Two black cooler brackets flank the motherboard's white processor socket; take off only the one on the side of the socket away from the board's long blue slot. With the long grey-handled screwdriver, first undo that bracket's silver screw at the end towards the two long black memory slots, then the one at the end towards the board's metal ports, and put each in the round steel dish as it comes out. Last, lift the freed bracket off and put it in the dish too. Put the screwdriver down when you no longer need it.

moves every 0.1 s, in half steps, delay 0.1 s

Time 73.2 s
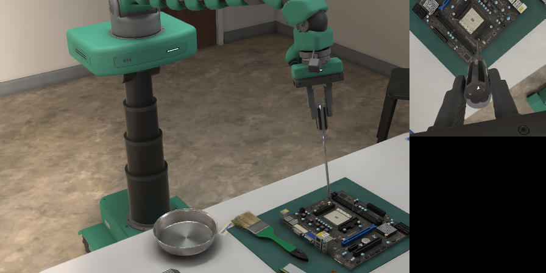C528 R563655561512598483401511496027e511589615

R480472514494524486500
R478486509495526485500
R476486507494526483500
R479486507493524485500
R475488509494530483500
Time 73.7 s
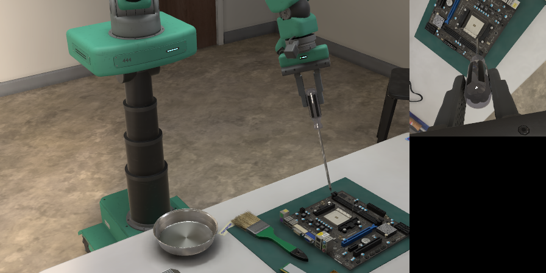C528 R557649564520595474405525517027e504569623

R473494508495536476500
R469496506495540473500
R466498506495542473500
R469498506498542470500
R472504506499542469500
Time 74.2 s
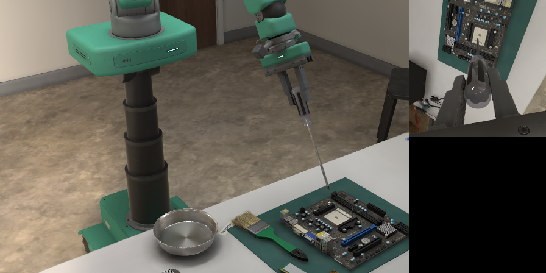C528 R550648565530587461423546544027e503559634

R472504503498542468500
R473506505499540469500
R476508505501532473500
R483508503502526477500
R486510500501522479500
